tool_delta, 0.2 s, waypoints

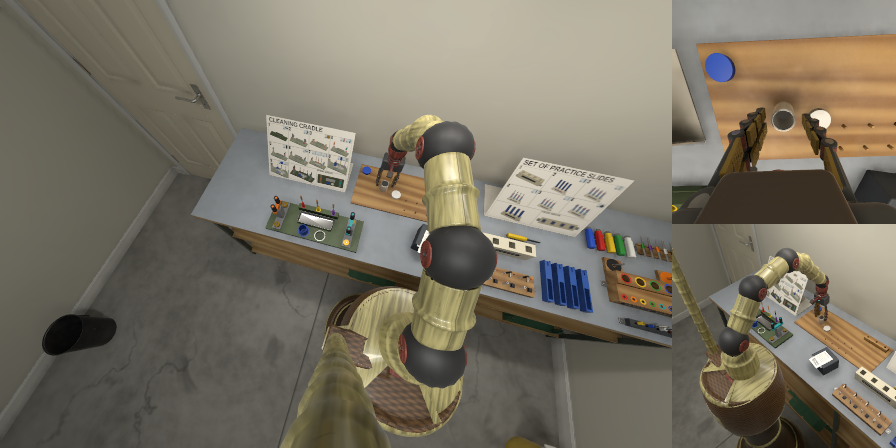R 247 942 620, -1 100 0, 96 0 -27, 58. Base. Camera 1017, 0 92 39, 100 0 0

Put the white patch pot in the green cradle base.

R501499518500500500475 B500500500
